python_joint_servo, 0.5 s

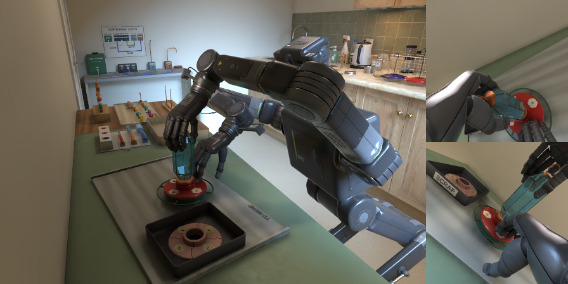R joints 123 38 -92 136 -130 73 -96, 466 -24 895, 29 14 -95, 86 40 33, 67, tips 15 5 125, 21 88 126, 4 87 125, -12 89 122, -27 89 109. L joints 147 10 -101 85 94 -95 92, 547 11 1026, 0 1 -100, -92 -40 -1, 52, tips 16 -13 125, 21 -80 125, 3 -80 126, -12 -73 122, -28 -74 109. Torso joints 121. Base. Camera 713 766 1332, -29 -88 -37, -95 32 -2
right.servo_j([2.144, 0.657, -1.610, 2.377, -2.270, 1.282, -1.683])
right.gripper.move(0.067)
right.move_thumb(0.015, 0.005, 0.125)
right.move_index(0.021, 0.088, 0.126)
right.move_middle(0.004, 0.087, 0.125)
right.move_ring(-0.012, 0.089, 0.122)
right.move_little(-0.027, 0.089, 0.109)
left.servo_j([2.572, 0.180, -1.763, 1.478, 1.634, -1.651, 1.603])
left.gripper.move(0.052)
left.move_thumb(0.016, -0.013, 0.125)
left.move_index(0.021, -0.080, 0.125)
left.move_middle(0.003, -0.080, 0.126)
left.move_ring(-0.012, -0.073, 0.122)
left.move_little(-0.028, -0.074, 0.109)
torso.move(0.121)
base.move(0.000, 0.000, 0.000)

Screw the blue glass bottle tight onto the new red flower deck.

right.servo_j([2.144, 0.654, -1.612, 2.369, -2.250, 1.281, -1.691])
right.gripper.move(0.065)
right.move_thumb(0.015, 0.006, 0.125)
right.move_index(0.021, 0.089, 0.126)
right.move_middle(0.004, 0.084, 0.126)
right.move_little(-0.027, 0.091, 0.108)
left.servo_j([2.377, 0.457, -1.531, 1.592, 1.703, -1.286, 0.605])
left.gripper.move(0.037)
left.move_thumb(0.015, -0.032, 0.122)
left.move_index(0.021, -0.066, 0.124)
left.move_middle(0.004, -0.071, 0.124)
left.move_ring(-0.012, -0.072, 0.122)
torso.move(0.120)
